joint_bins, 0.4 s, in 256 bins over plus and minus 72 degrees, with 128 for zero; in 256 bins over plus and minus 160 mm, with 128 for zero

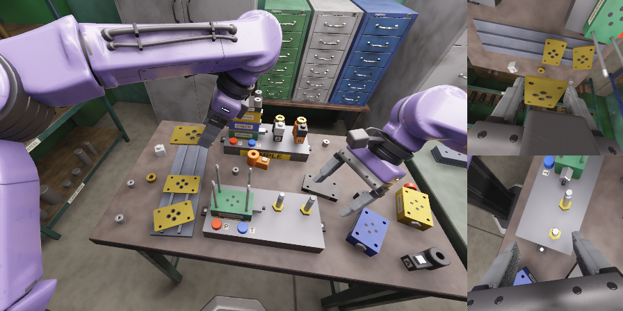R joints 155 64 38 122 -10 -92 132, 368 -192 144, -19 43 -88, 90 43 1, 78. L joints 133 12 67 84 -5 -142 26, 468 94 217, -1 46 -89, -100 -2 0, 61. Torso joints 641. Base. Camera 129 6 516, 67 5 -74, 8 -100 0

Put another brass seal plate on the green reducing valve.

121 140 121 116 125 100 101 211 138 115 133 133 138 135 134 139 128 128 128 128
